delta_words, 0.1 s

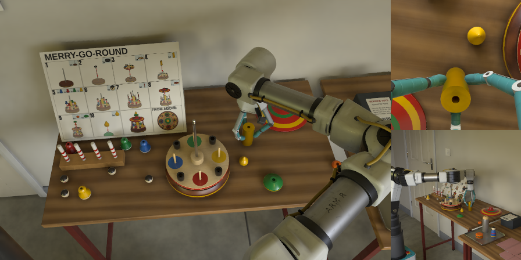R 126 929 646, 0 100 0, -95 0 31, 30, tips 0 -22 198, 19 10 199, -19 11 199. Base. Camera 979, -4 81 58, 100 4 0

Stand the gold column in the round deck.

R up 1 close 15t500514496i480489493m520489493 B500500500
